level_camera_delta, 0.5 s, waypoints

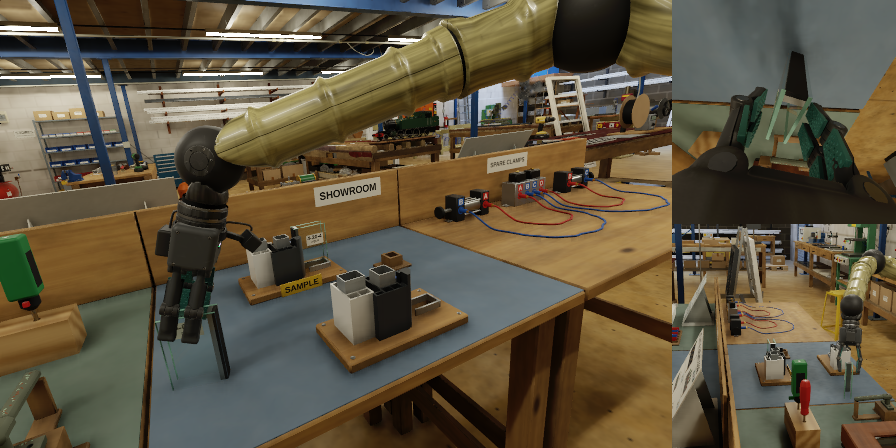R -240 243 431, -32 94 -6, 18 0 -98, 54. Camera 350, -2 27 96, 100 9 0

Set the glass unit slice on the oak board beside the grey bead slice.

R499502500500501500460
